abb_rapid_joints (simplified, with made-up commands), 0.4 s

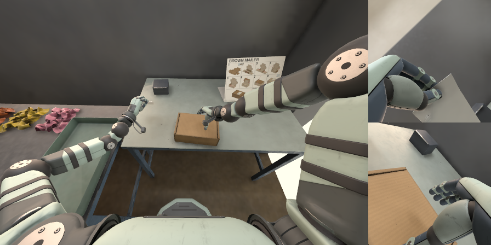R joints 140 7 11 116 -7 13 -12, 521 -92 945, 4 22 -98, 96 26 10, 81, tips 13 -10 103, 18 89 104, 3 89 106, -11 90 102. L joints 62 60 88 102 -37 15 -113, 621 208 976, 82 -28 -50, -46 18 -87, 0, tips 13 -38 103, 17 -46 105, 3 -44 105, -10 -42 101. Torso joints 707. Base. Head 0 52. Camera 122 1 1434, 62 0 -79, 0 -100 0
T_ROB_R: MoveAbsJ [140.3,7.2,11.3,115.8,-7.2,13.5,-11.5], v10, fine, tool0;
T_ROB_R: g_MoveTo 80.6;
T_ROB_R: Set_thumb [12.7,-10.3,103.2];
T_ROB_R: Set_index [18.0,88.8,104.0];
T_ROB_R: Set_middle [3.4,89.0,105.7];
T_ROB_R: Set_ring [-10.6,89.9,102.5];
T_ROB_L: MoveAbsJ [61.8,59.9,87.9,102.2,-36.9,15.2,-112.8], v10, fine, tool0;
T_ROB_L: g_MoveTo 0.0;
T_ROB_L: Set_thumb [12.8,-37.5,103.2];
T_ROB_L: Set_index [16.5,-45.9,105.0];
T_ROB_L: Set_middle [3.4,-44.1,104.8];
T_ROB_L: Set_ring [-9.8,-41.6,100.7];
Set_torso [707.4];
Set_base [0.0,0.0,0.0];
Set_head [0.1,52.0];

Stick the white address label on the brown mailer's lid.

T_ROB_R: MoveAbsJ [140.9,7.3,11.3,116.7,-7.1,13.9,-11.5], v20, fine, tool0;
T_ROB_R: Set_thumb [12.7,-9.7,103.6];
T_ROB_R: Set_index [18.1,89.4,104.1];
T_ROB_R: Set_middle [3.5,88.3,105.7];
T_ROB_R: Set_ring [-10.6,89.7,102.5];
T_ROB_L: MoveAbsJ [61.8,60.4,87.9,103.1,-37.2,15.4,-113.2], v20, fine, tool0;
T_ROB_L: g_MoveTo 0.1;
T_ROB_L: Set_thumb [13.9,-52.8,96.2];
T_ROB_L: Set_index [16.5,-35.5,100.6];
T_ROB_L: Set_middle [3.8,-37.9,101.7];
T_ROB_L: Set_ring [-10.1,-41.2,100.6];
Set_base [0.9,-0.2,0.0];
